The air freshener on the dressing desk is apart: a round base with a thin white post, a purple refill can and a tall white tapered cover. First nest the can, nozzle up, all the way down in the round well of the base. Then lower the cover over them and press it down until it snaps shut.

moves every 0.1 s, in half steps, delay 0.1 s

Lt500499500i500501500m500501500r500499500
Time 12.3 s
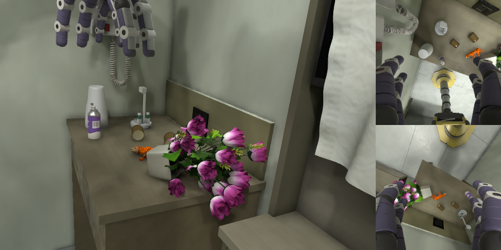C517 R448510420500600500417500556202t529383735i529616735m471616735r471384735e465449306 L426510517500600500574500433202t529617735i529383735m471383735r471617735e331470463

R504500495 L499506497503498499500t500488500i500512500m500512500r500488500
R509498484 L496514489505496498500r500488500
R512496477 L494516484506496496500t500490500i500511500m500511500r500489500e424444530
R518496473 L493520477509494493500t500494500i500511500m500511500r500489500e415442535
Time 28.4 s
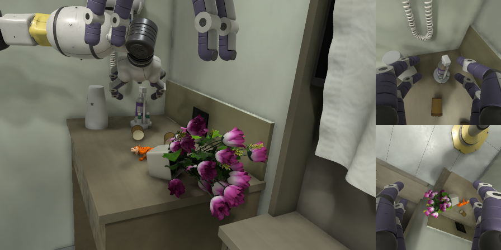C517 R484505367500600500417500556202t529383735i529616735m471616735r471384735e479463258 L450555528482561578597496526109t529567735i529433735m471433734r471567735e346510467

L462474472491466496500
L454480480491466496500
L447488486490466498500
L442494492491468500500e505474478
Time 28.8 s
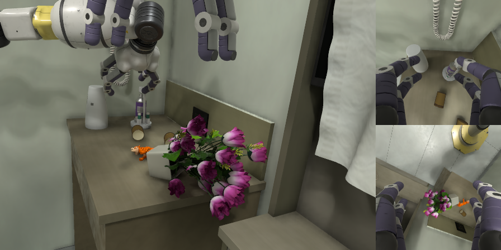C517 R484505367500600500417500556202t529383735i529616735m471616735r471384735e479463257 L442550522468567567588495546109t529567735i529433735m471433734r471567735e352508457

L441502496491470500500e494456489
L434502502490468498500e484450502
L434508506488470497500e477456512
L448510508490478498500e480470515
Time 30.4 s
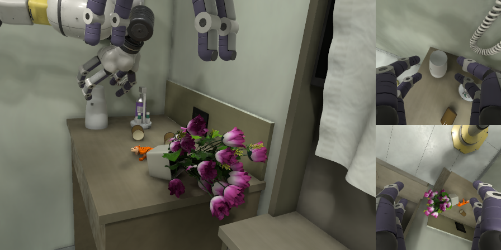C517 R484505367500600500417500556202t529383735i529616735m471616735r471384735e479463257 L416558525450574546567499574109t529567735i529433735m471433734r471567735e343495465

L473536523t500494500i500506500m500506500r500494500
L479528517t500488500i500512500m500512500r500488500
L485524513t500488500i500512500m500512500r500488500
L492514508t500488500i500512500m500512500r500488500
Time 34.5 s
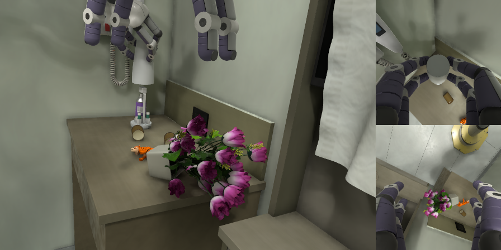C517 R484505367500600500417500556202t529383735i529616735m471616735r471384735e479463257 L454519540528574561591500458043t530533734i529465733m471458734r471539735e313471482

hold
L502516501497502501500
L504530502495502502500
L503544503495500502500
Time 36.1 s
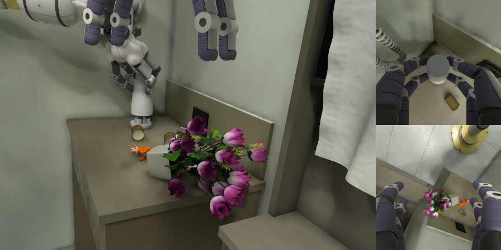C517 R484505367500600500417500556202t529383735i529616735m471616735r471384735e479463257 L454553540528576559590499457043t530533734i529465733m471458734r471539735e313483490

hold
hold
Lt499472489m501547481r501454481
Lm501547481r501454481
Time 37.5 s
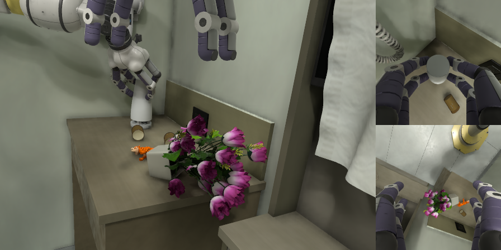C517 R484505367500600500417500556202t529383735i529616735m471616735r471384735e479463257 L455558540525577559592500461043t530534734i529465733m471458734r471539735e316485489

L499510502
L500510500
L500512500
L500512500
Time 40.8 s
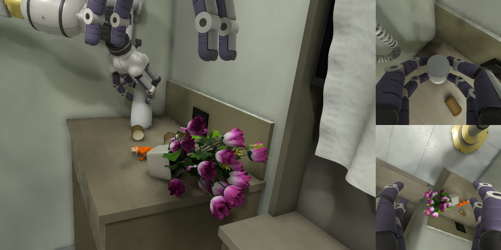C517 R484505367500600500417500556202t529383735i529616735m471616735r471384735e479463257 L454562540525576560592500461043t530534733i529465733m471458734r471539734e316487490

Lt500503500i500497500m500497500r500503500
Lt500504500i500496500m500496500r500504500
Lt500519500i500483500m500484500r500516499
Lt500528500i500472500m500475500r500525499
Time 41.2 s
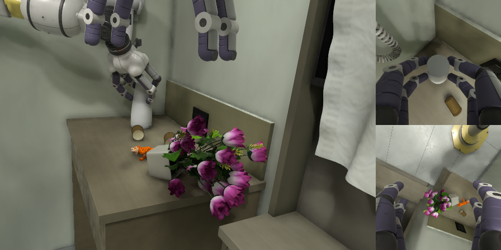C517 R484505367500600500417500556202t529383735i529616735m471616735r471384735e479463257 L454561540525576560592500461051t530537734i529461734m471455734r471543735e316487490

Lt499522500i500478501m500483500r500518500
Lm500494500
hold
L499500497
L494488489
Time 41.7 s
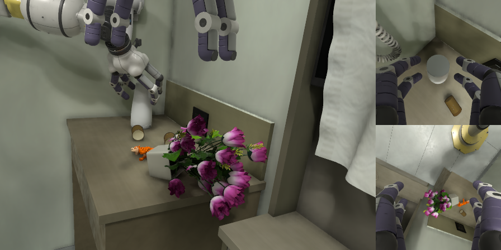C517 R484505367500600500417500556202t529383735i529616735m471616735r471384735e479463257 L454561540525576560592500461104t529565734i529435735m471435735r471565735e316487490

L490472478
L488456467
L487448459
L488438453
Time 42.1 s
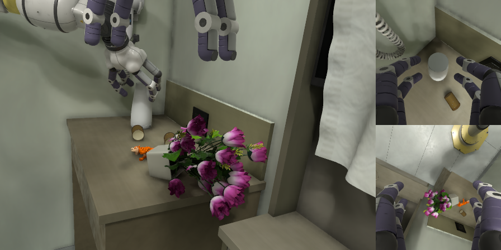C517 R484505367500600500417500556202t529383735i529616735m471616735r471384735e479463257 L453556536526576560592500461104t529565734i529435735m471435735r471565735e313483490

L489430450
L492428448
L496432450
L496446463
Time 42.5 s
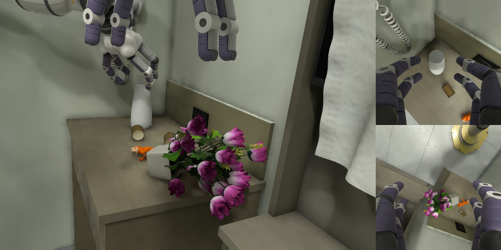C517 R484505367500600500417500556202t529383735i529616735m471616735r471384735e479463257 L450542526526576560592500461104t529565734i529435735m471435735r471565735e311475487

L498464475
L498484488
hold
hold
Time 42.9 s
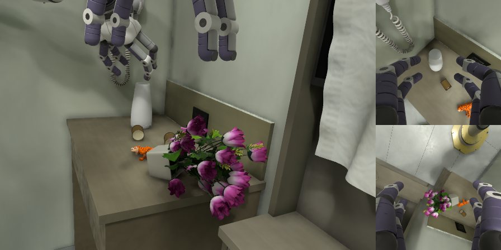C517 R484505367500600500417500556202t529383735i529616735m471616735r471384735e479463257 L450534520526576560592500461104t529565734i529435735m471435735r471565735e311470484

hold
hold
hold
hold
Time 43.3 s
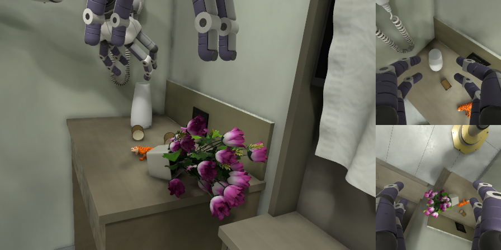C517 R484505367500600500417500556202t529383735i529616735m471616735r471384735e479463257 L450534520525576560592500461104t529565734i529435735m471435735r471565735e311471483

hold
hold
hold
hold
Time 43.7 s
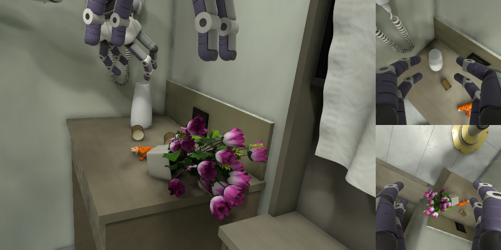C517 R484505367500600500417500556202t529383735i529616735m471616735r471384735e479463257 L450534520525576560592500461104t529565734i529435735m471435735r471565735e311471483

hold
hold
hold
hold
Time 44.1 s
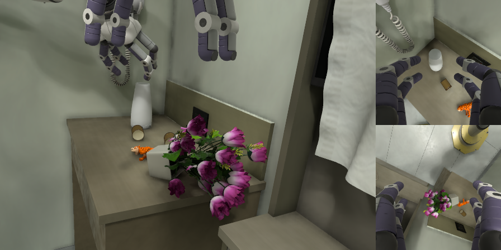C517 R484505367500600500417500556202t529383735i529616735m471616735r471384735e479463257 L450534520525576560592500461104t529565734i529435735m471435735r471565735e311471483

done
